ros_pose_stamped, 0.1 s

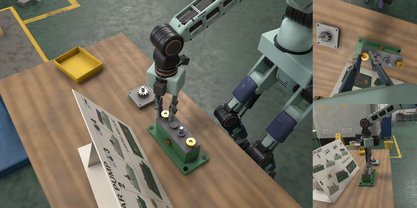R 630 72 103, 0 0 -100, -60 80 0, 29. Camera 926 619 840, -29 -60 -75, -89 45 -1
pose: {position: {x: 0.6300, y: 0.0724, z: 0.1029}, orientation: {x: 0.316, y: -0.949, z: 0.000, w: 0.000}}
gripper: {position: 0.0292}

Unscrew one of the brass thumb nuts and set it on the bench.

pose: {position: {x: 0.6307, y: 0.0713, z: 0.1031}, orientation: {x: 0.316, y: -0.949, z: 0.001, w: -0.001}}
gripper: {position: 0.0000}
